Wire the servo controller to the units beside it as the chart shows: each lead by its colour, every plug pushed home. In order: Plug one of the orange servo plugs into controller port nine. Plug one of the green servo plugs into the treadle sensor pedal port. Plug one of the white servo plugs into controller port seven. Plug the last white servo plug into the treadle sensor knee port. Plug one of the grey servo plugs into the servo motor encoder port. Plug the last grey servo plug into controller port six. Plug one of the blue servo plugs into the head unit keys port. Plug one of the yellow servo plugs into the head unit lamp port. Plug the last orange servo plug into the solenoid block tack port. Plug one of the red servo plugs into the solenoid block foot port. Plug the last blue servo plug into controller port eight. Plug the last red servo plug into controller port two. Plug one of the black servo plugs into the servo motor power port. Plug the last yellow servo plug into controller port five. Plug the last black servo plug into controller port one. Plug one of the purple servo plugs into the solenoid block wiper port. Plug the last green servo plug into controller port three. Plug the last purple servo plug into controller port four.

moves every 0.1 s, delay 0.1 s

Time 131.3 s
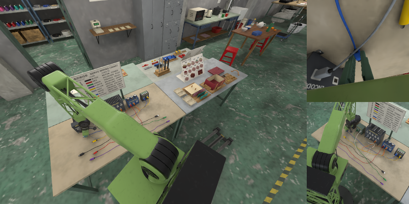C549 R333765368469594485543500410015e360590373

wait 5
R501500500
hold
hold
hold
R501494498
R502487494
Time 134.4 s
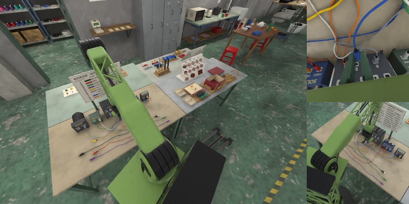C549 R406751421479594526422500437015e408576419

R489514526501507500500
R491504516
R494500507
R497500502500500500500
hold
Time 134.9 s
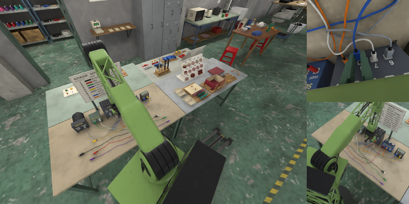C549 R402756431481594529417500444015e409581421

hold
R500500500
hold
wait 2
R499500501
R498500503499500499500
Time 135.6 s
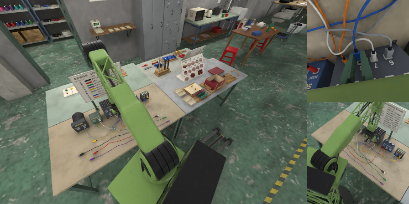C549 R402756431481594528417500444015e409581421

R497501504
R497501504
R498500504
R497499505
R496501506
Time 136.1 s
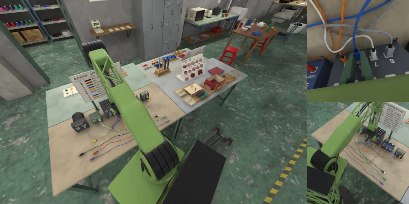C549 R401756433482595527417500444015e409580421

R496500506
R497500506
R496500507
R495500508
R494500508
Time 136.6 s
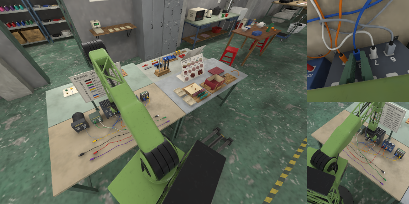C549 R400756435482595527417500444015e409580421

R496500506
R496500506501500501500
hold
hold
R498500503
R500500500501500501510
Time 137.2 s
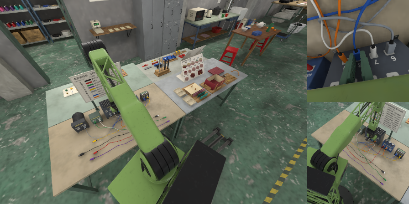C549 R399756435483595526417500444015e409580421

R500500500501500501509
hold
hold
R501500499
R502495497
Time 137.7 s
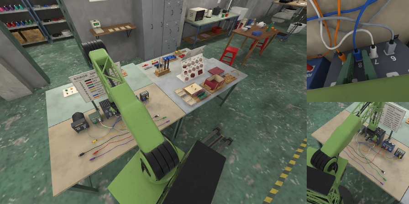C549 R399756435482594527417500444024e409580421

R502488495
R501480486501496500500
R499478475501491501500
R492486459500484501500
R485496448500477500500
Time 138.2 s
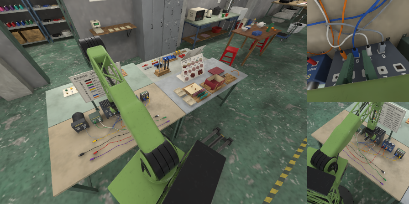C549 R400748429479594527421500439024e409573418

R481503442500474500500
R482503441500473500500
R482502441500473500500
R481502441499473500500
R481503441499473500500
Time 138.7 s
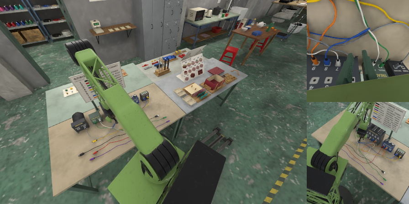C549 R391748399469594515457501410024e394575407

R482503441499473500500
R482503441500473500500
R482502441500473500500
R482502441499473500500
R483502441499473500500
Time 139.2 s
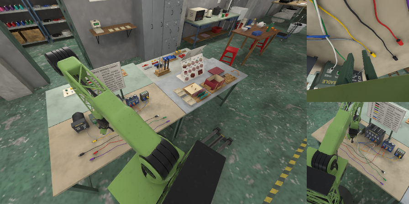C549 R381749366466594499506501400024e376579389

R483502442499474500500
R483503444499475500500
R486507451499478500500
R489511461500482500500
R494513477500489500500
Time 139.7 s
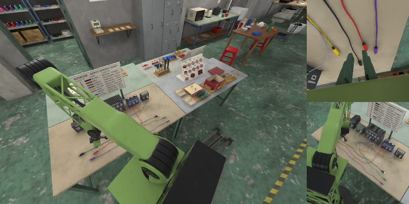C549 R372751336471594483551500414024e359582365

R497513490499495501500
hold
R500502500500500500500
hold
hold
